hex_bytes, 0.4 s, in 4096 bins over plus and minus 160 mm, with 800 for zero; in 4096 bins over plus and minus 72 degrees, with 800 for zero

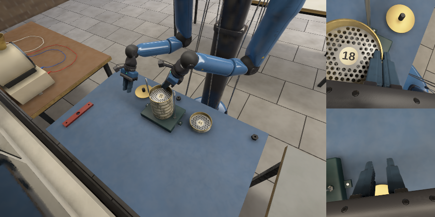R -270 684 651, -30 87 -40, -80 0 60, 24. L -38 606 590, -51 84 19, 35 0 94, 5. Base. Camera 800, -6 81 59, 100 8 0

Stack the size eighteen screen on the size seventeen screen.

800800800800800800BE2800800800800800800C54800800800
